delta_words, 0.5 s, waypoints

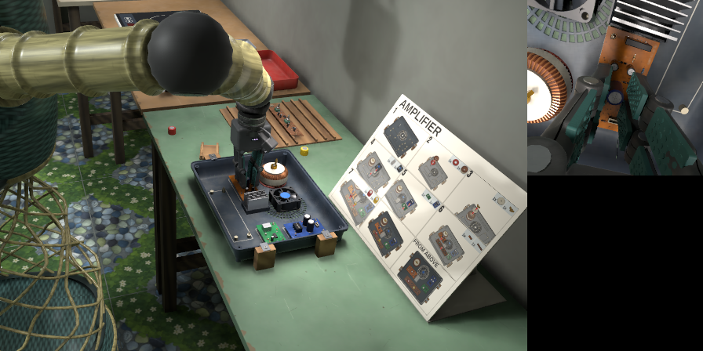R 21 776 1158, 0 100 0, -93 0 -37, 18. Base. Camera 822, 4 55 83, 100 -8 0

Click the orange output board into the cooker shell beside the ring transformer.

R right 2 up 21 away 4 tipaway 1 cw 1 tipleft 1 close 1 B500500501
